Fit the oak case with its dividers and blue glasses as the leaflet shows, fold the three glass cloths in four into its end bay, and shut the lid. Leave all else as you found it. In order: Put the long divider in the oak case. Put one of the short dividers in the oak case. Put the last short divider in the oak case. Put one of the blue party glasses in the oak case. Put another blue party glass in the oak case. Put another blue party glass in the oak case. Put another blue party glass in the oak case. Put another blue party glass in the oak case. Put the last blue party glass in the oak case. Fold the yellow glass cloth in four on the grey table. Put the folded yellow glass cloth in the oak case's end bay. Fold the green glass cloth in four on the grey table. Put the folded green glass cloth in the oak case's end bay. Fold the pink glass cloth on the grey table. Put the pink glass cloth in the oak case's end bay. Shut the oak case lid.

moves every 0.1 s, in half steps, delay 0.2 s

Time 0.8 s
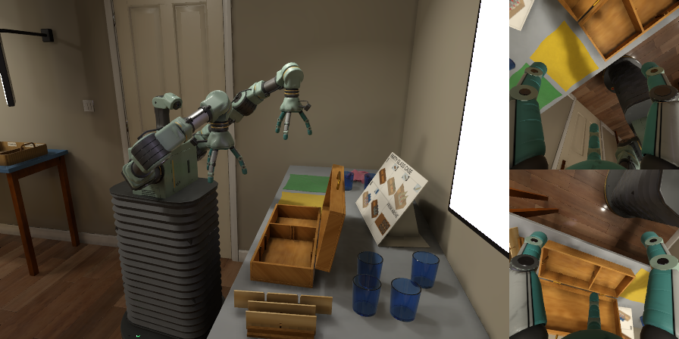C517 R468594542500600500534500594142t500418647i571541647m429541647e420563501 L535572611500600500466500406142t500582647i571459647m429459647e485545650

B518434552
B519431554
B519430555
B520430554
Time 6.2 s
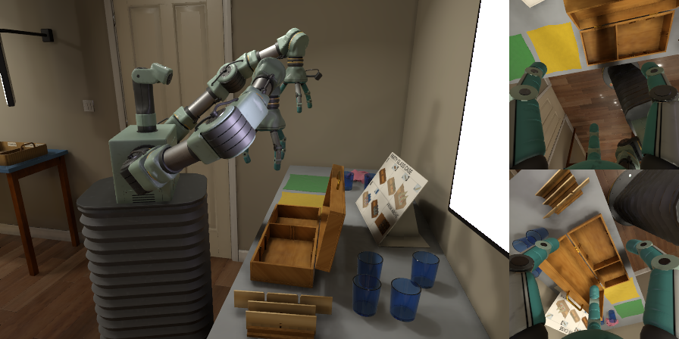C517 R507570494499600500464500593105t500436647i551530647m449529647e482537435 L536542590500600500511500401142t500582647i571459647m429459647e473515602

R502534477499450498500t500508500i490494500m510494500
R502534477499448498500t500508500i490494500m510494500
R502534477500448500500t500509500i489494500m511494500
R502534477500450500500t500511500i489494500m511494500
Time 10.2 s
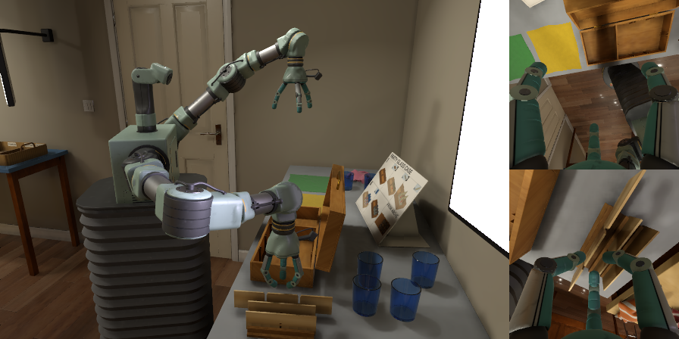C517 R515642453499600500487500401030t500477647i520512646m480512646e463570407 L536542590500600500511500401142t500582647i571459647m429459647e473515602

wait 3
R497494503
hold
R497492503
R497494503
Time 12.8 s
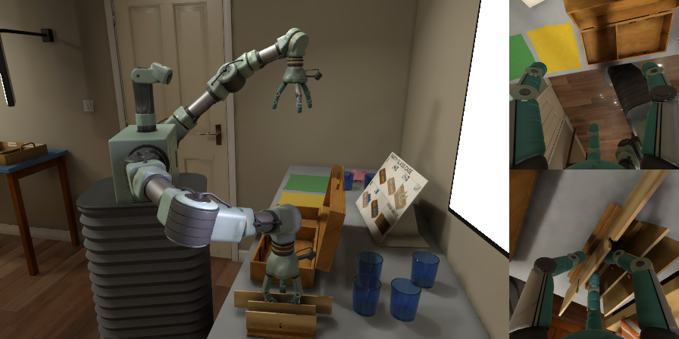C517 R515657453500600500488500401030t500477647i520512646m480512646e465575408 L536542590500600500511500401142t500582647i571459647m429459647e473515602

Rt500506500i495497500m505497500
Rt500505500i495497500m505497500
Rt500504500i496497500m504497500
Rt500505500i495497500m505497500
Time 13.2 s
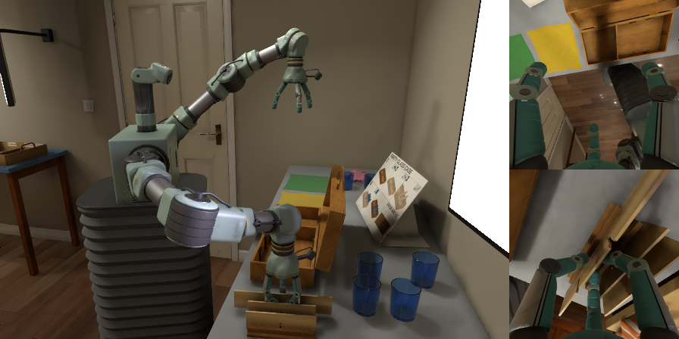C517 R515657453500600500488500401019t500484647i516509647m484509647e465575408 L536542590500600500511500401142t500582647i571459647m429459647e473515602

Rt500505500i495497500m505497500
Rt500505500i495497500m505497500
Rt500500499i494497499m501499499
Rt500499499i494496499
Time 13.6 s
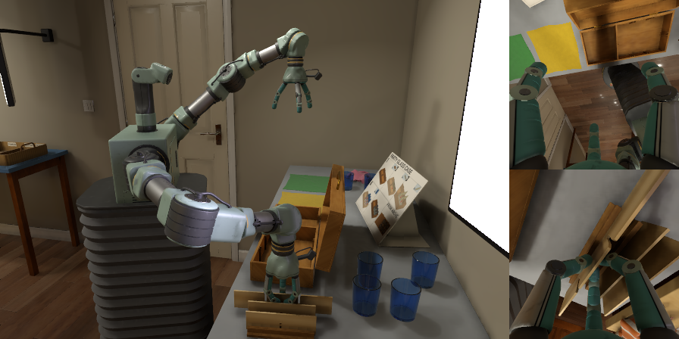C517 R515657453500600500488500401008t500489647i511507647m489507647e465575408 L536542590500600500511500401142t500582647i571459647m429459647e473515602

Rt500503499i498498499m502498499
Rt500514494i487491491m515491492
Rt500524486i476485479m527484480
Rt500529480i469480469m532480471
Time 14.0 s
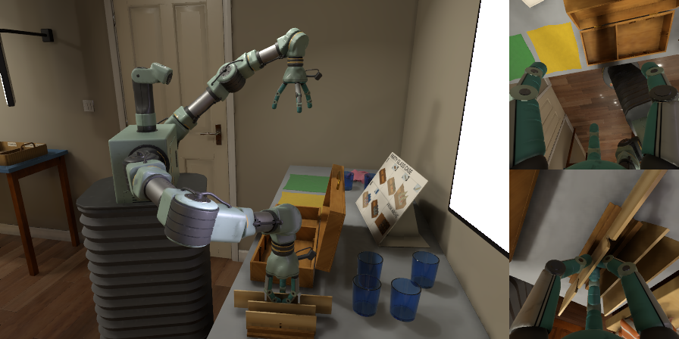C517 R515657453500600500488500401005t500488647i507505647m491506647e465575408 L536542590500600500511500401142t500582647i571459647m429459647e473515602

Ri470481471
Rm530481472
hold
hold
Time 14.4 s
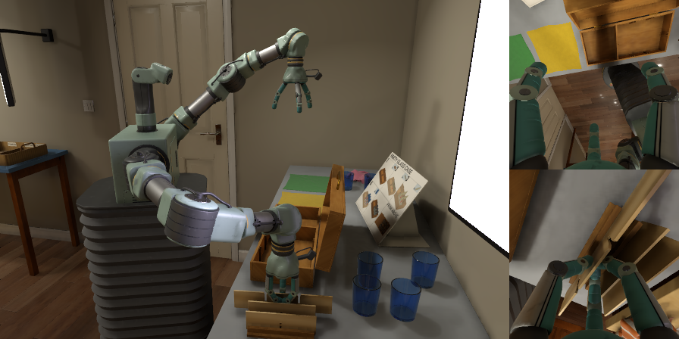C517 R515657453500600500488500401000t500491646i505505645m495505645e465575408 L536542590500600500511500401142t500582647i571459647m429459647e473515602

R496494501
R496490501
R496482501
R499476502
R499468502
R499464502498502501500
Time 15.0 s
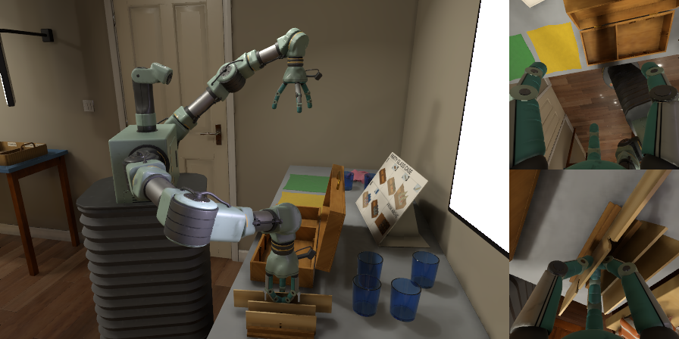C517 R515655453500600500488501401000t500491646i505505645m495505645e465574408 L536542590500600500511500401142t500582647i571459647m429459647e473515602

R496458501
R496454501
R498446501
R498440501
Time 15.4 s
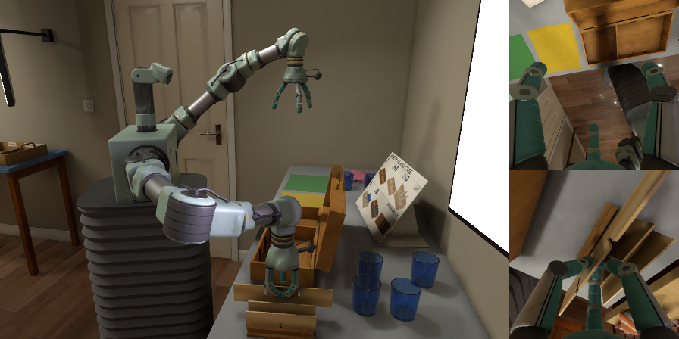C517 R515650453500600500488500401000t500491646i505505645m495505645e464572408 L536542590500600500511500401142t500582647i571459647m429459647e473515602

R499434502500498500500
R497436503500494500500
R493444504500488500500
R491456505500482500500
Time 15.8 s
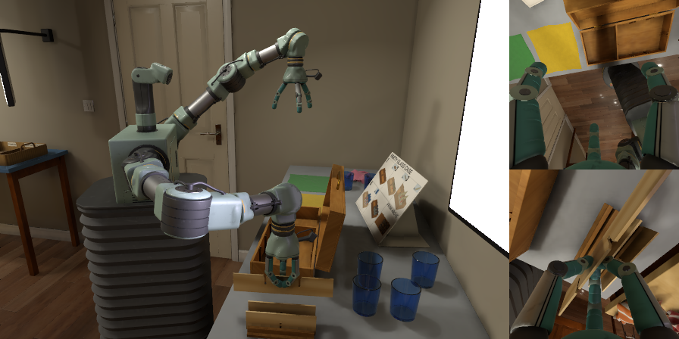C517 R515642453500600500488500401000t500491646i505505645m495505645e463570407 L536542590500600500511500401142t500582647i571459647m429459647e473515602

R490472507500474500500
R488484508498468501500
R488490508498464501500
R488492508500464500500
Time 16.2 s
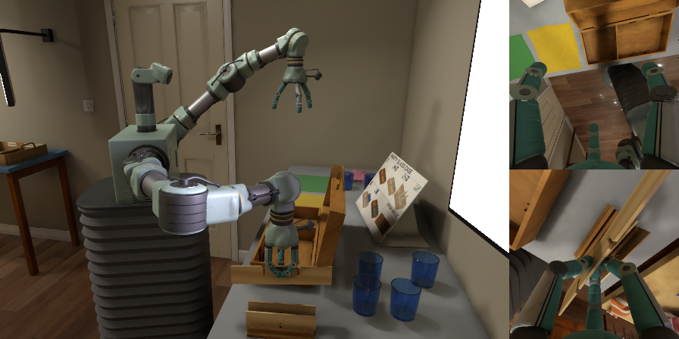C517 R514635453500600500498500400000t500491646i505505645m495505645e462567407 L536542590500600500511500401142t500582647i571459647m429459647e473515602

R486494508500464500500
R486494508500464500500
R486494508500462500500
R486494508500462500500
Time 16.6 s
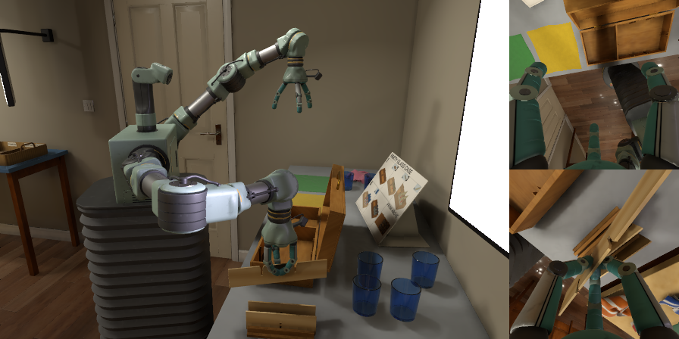C517 R512635455500600500520500402000t500491646i505505645m495505645e461567406 L536542590500600500511500401142t500582647i571459647m429459647e473515602

R486494508500462500500
R486494508500464500500
R488494508500464500500
R488494510500464500500
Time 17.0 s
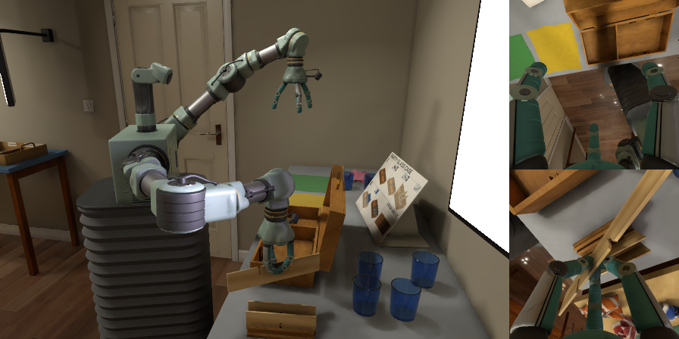C517 R511634455500600500538500407000t500491646i505505645m495505645e461567406 L536542590500600500511500401142t500582647i571459647m429459647e473515602

R490494517500462500500
R493494525500462500500
R499494540500462500500e531484520
R506496550500464500500
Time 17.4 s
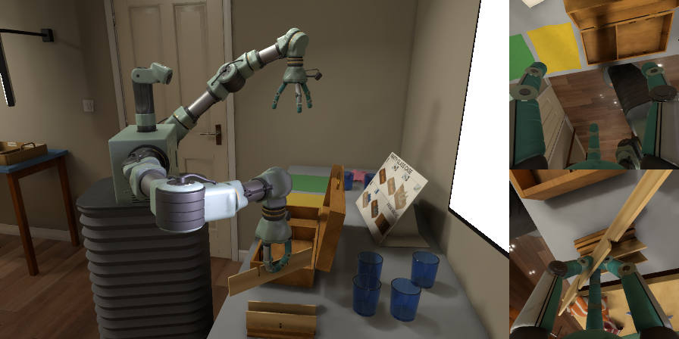C517 R509634458500600500557500418000t500491646i505505645m495505645e461566406 L536542590500600500511500401142t500582647i571459647m429459647e473515602

R511496561500464500500
R513496567500464500500
R513496569500462500500
R513496569500462500500
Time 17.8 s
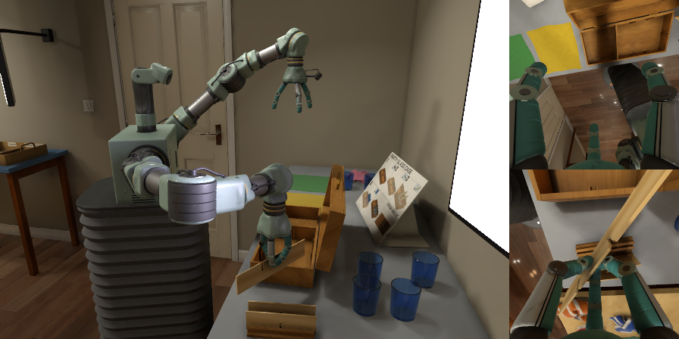C517 R510634464500600500571500429000t500491646i505505645m495505645e466564409 L536542590500600500511500401142t500582647i571459647m429459647e473515602

R513496569502462499500
R512498571502464499500
R514498573502466499500
R515498575499466498500
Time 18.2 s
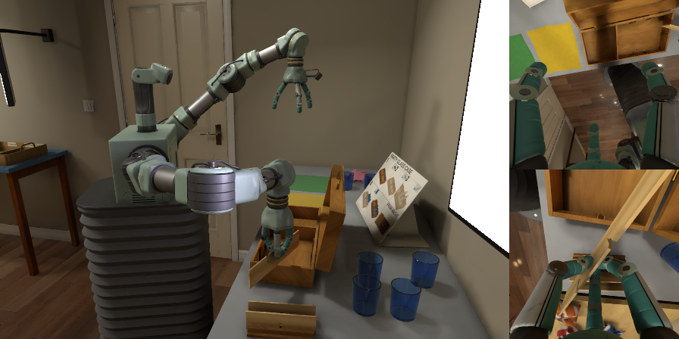C517 R513634476500600500585500447000t500491646i505505645m495505645e476562418 L536542590500600500511500401142t500582647i571459647m429459647e473515602

R517496576499470498500
R517496581499474498500
R518496584500482500500
R519496588500486500500
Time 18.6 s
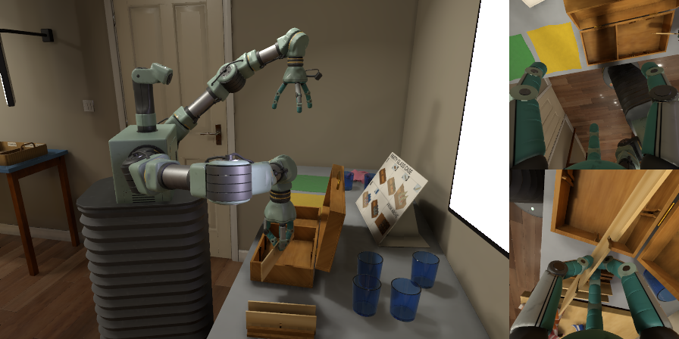C517 R516634488501600500593499463000t500491646i505505645m495505645e485560427 L536542590500600500511500401142t500582647i571459647m429459647e473515602

R521496590500488500500
R521498590502488499500
R522498592502490499500
R521498590502490499500
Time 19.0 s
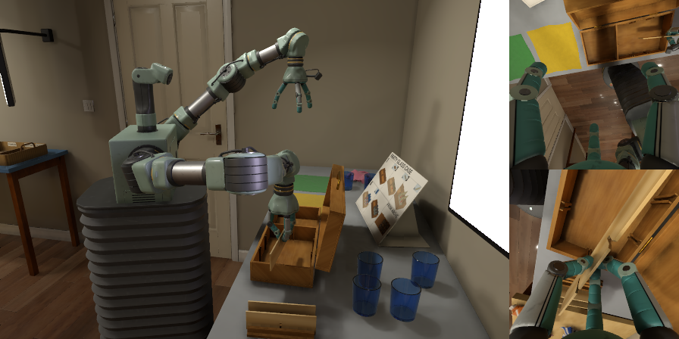C517 R520634500500600500595500469000t500491646i505505645m495505645e491560435 L536542590500600500511500401142t500582647i571459647m429459647e473515602

R520498586500490500500
R517502576
R513508561499494498500
R509516545499496498500
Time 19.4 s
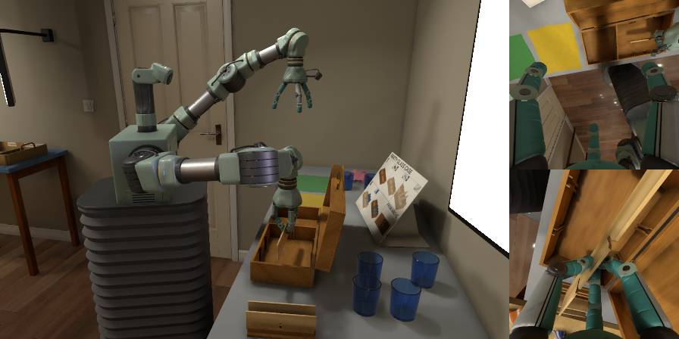C517 R524634515500600500597500475000t500491646i505505645m495505645e500560451 L536542590500600500511500401142t500582647i571459647m429459647e473515602

R503520526501496498500
R501522512
R499518504
R498514501500500500500
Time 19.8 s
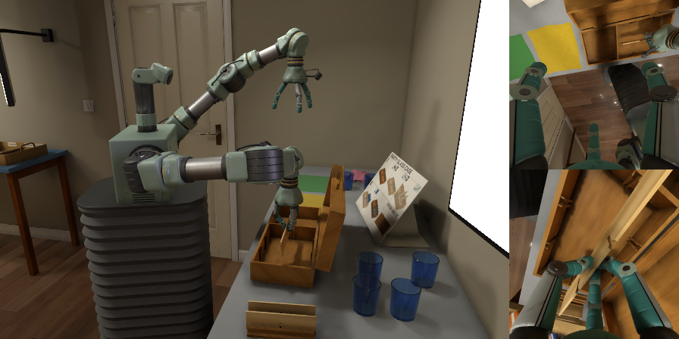C517 R525636521501600500597499477000t500491646i505505645m495505645e502561456 L536542590500600500511500401142t500582647i571459647m429459647e473515602

hold
hold
hold
hold
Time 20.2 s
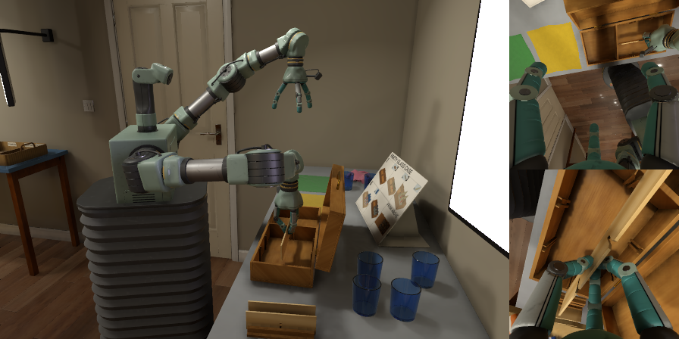C517 R525639521501600500597500477000t500491646i505505645m495505645e502563456 L536542590500600500511500401142t500582647i571459647m429459647e473515602

hold
hold
R498498499
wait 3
R498500501
R498504501500498500500
R498506499
R496508499
R496508499498498501500
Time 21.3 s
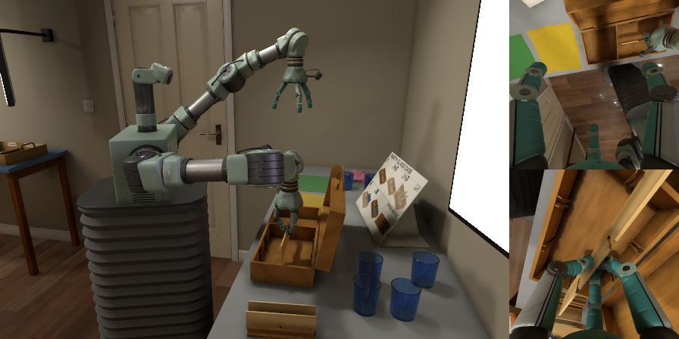C517 R525640521501600500597500477000t500491646i505505645m495505645e502563456 L536542590500600500511500401142t500582647i571459647m429459647e473515602

R496508501
R498506501
R498506501500500500500
R498506501
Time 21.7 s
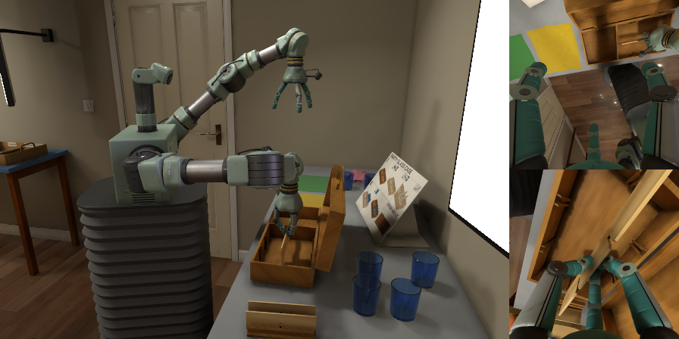C517 R525641520500600500598500479000t500491646i505505645m495505645e503564456 L536542590500600500511500401142t500582647i571459647m429459647e473515602

R498506501
R498506501
R498504501
R498504501
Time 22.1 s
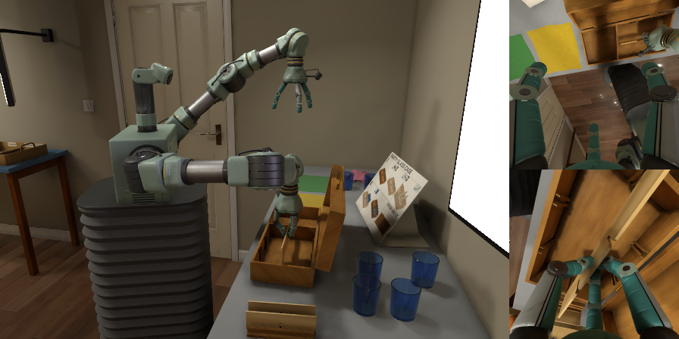C517 R525643520500600500598500478000t500491646i505505645m495505645e503565456 L536542590500600500511500401142t500582647i571459647m429459647e473515602

hold
hold
hold
hold
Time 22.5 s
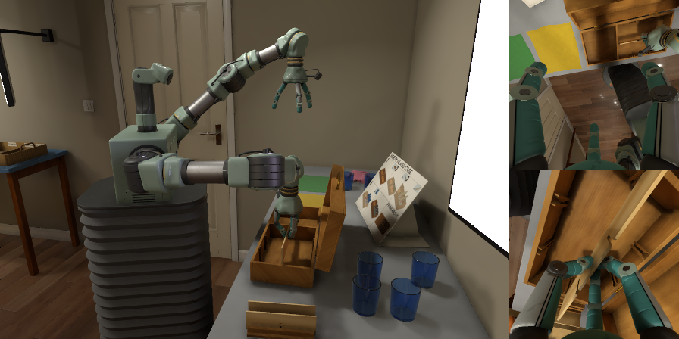C517 R525644520500600500598500478000t500491646i505505645m495505645e503566457 L536542590500600500511500401142t500582647i571459647m429459647e473515602

hold
hold
R497496503
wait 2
R497498503
R499498502502500499500
R499500502
R498500501504502499500
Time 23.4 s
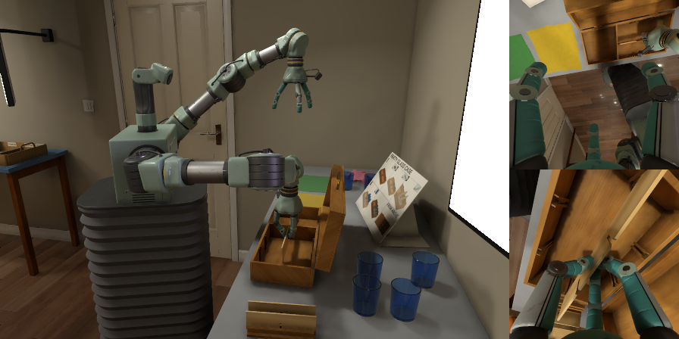C517 R525644521500600500598500478000t500491646i505505645m495505645e503566457 L536542590500600500511500401142t500582647i571459647m429459647e473515602

R498502499
R498502499504500499500
R498502499504500499500
R496502499504500499500
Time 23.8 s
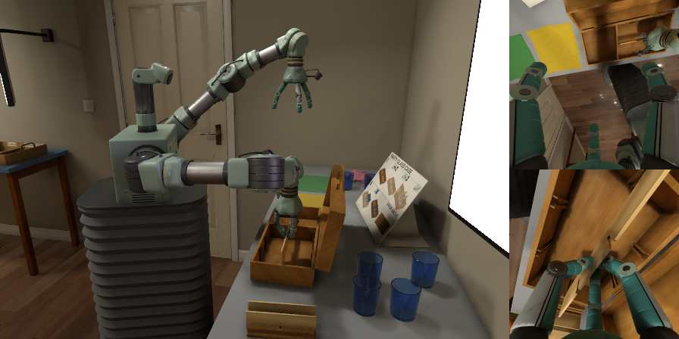C517 R525644521500600502598500478000t500491646i505505645m495505645e503566456 L536542590500600500511500401142t500582647i571459647m429459647e473515602

R496502499504500499500
R496502499504500499500
R498502499504500499500
hold
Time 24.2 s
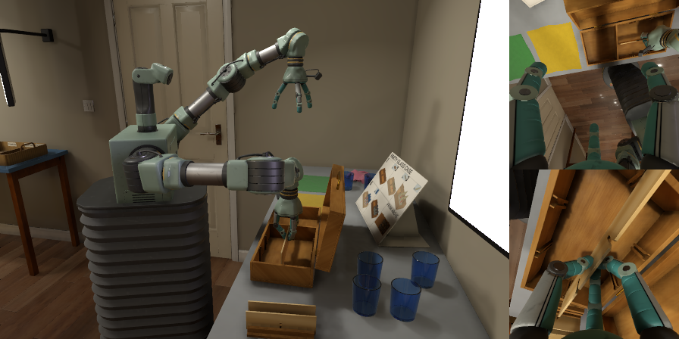C517 R525645521501600504598500478000t500491646i505505645m495505645e502568454 L536542590500600500511500401142t500582647i571459647m429459647e473515602

hold
hold
hold
R498500501498500501500
R498502501
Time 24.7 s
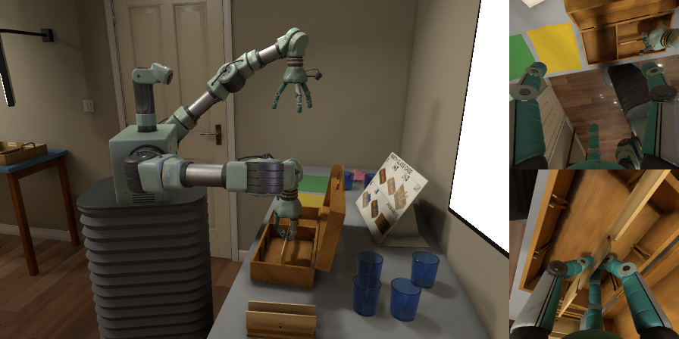C517 R525645521501600505598500478000t500491646i505505645m495505645e502568453 L536542590500600500511500401142t500582647i571459647m429459647e473515602

R499504502496500501500
R497506503496500501500
R497506503494500502500
R496508501
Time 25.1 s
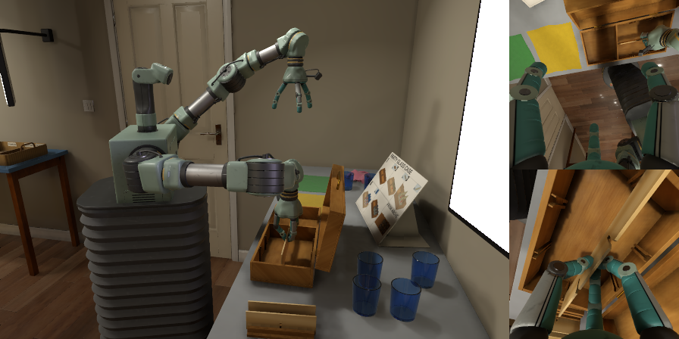C517 R525646521501600503598500478000t500491646i505505645m495505645e502568455 L536542590500600500511500401142t500582647i571459647m429459647e473515602

R498510501
R498514501
R498516501
R498516501
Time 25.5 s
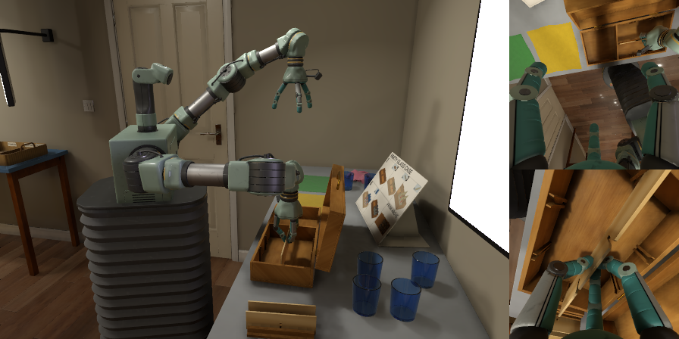C517 R525648521500600502598500478000t500491646i505505645m495505645e503569456 L536542590500600500511500401142t500582647i571459647m429459647e473515602

R498516501
R498514501
R498514501
R498514501
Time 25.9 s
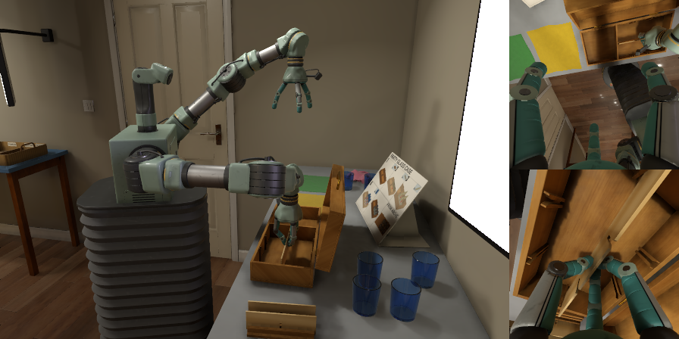C517 R525651521500600501598500478000t500491646i505505645m495505645e503570456 L536542590500600500511500401142t500582647i571459647m429459647e473515602

R498514501
R496512501
R496508501
R496506501
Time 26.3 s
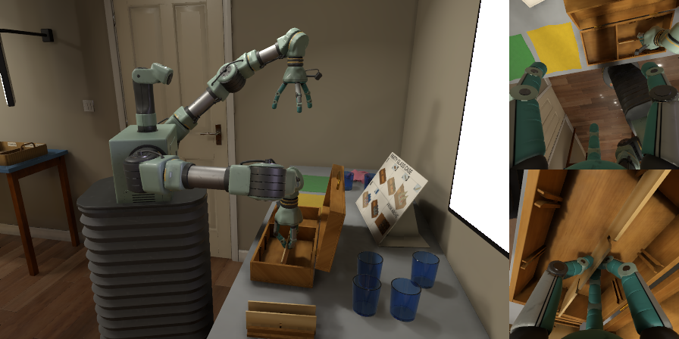C517 R525654521500600501598500478000t500491646i505505645m495505645e503573457 L536542590500600500511500401142t500582647i571459647m429459647e473515602

R498506501
R498506501
hold
hold
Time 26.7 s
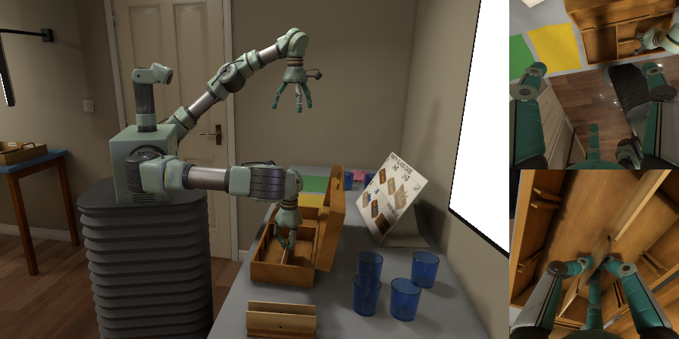C517 R525655521500600501598500478000t500491646i505505645m495505645e503574457 L536542590500600500511500401142t500582647i571459647m429459647e473515602

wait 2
R498500501
hold
R498502501
R498502501
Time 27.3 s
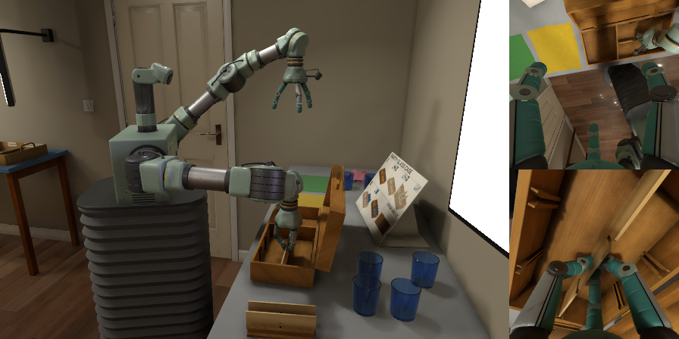C517 R525656521500600502598500478000t500491646i505505645m495505645e504574457 L536542590500600500511500401142t500582647i571459647m429459647e473515602

R498504501
hold
hold
R496500499
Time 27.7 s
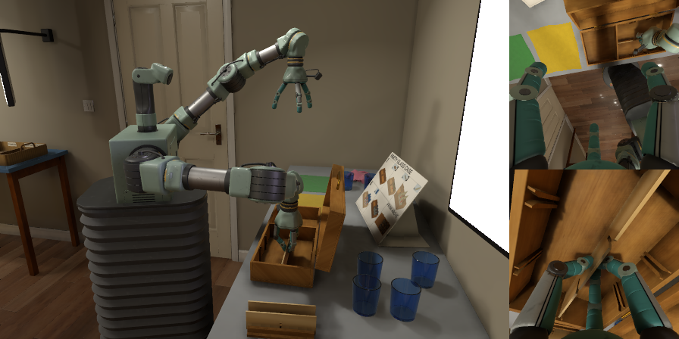C517 R525657521500600501598500478000t500491646i505505645m495505645e504574457 L536542590500600500511500401142t500582647i571459647m429459647e473515602

hold
hold
hold
R498502501
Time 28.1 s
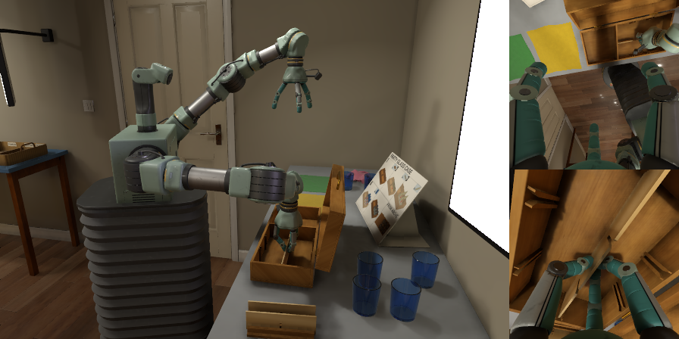C517 R525657521500600502598500478000t500491646i505505645m495505645e504574457 L536542590500600500511500401142t500582647i571459647m429459647e473515602

hold
R498504501
R496506499
hold
R496508499
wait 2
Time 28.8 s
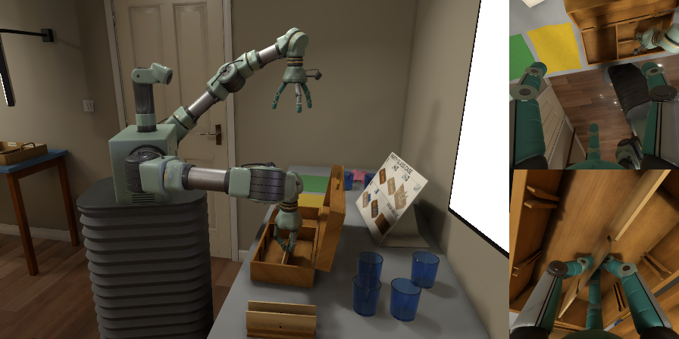C517 R525657521500600502598500478000t500491646i505505645m495505645e504575457 L535542590500600500511500401142t500582647i571459647m429459647e473515602

Rt500527482
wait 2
Rt500514492i483489488m516489488
R498506499t500500499i499500500m501500500
Rt500499500i501501500m499501500
Rt500498500i502501500m498501500
Rt500497500i502501499m497501499
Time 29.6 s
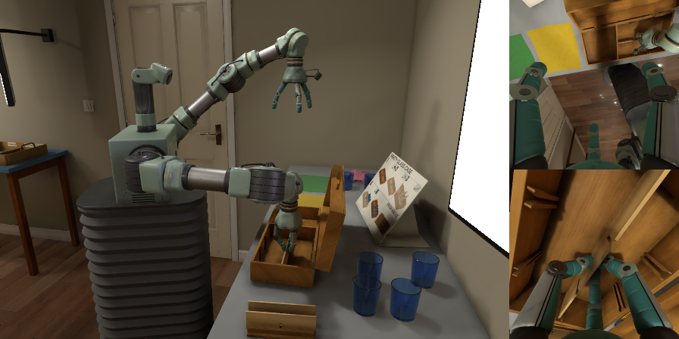C517 R525657521500600502598500478002t500490646i506506646m494506646e504575457 L535542590500600500511500401142t500582647i571459647m429459647e473515602

R496498501t500492500i507503500m493503500
Rt500486499i511505500m489505500
R496496501t500491500i511504501m490504501
hold
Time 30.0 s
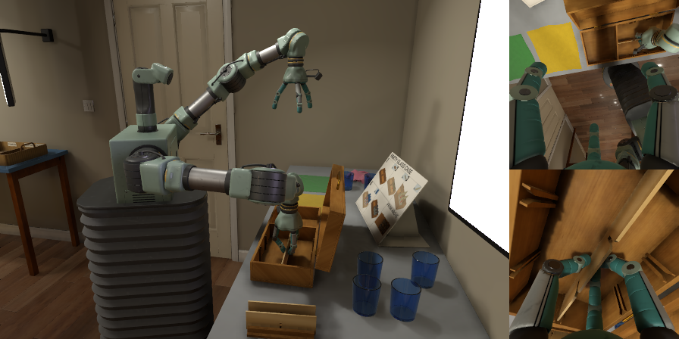C517 R525658521500600501598500478012t500484646i510508646m489508645e504575457 L536542590500600500511500401142t500582647i571459647m429459647e473515602

Rm496501501
hold
hold
R498490501
R498482501
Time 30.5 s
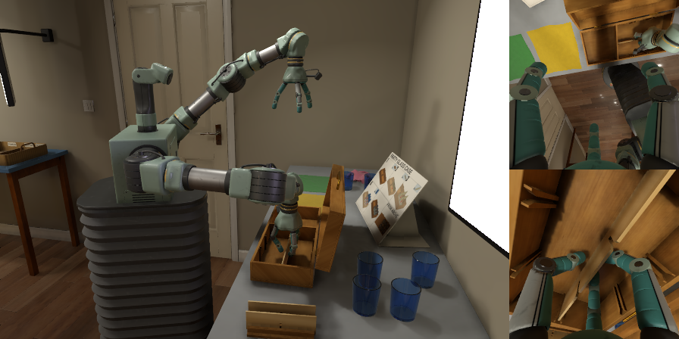C517 R525658521500600501598500478029t500477646i519511647m481511647e504575457 L536542590500600500511500401142t500582647i571459647m429459647e473515602

R498466501
R498452501498500499500
R496438501
R496430499498502499500
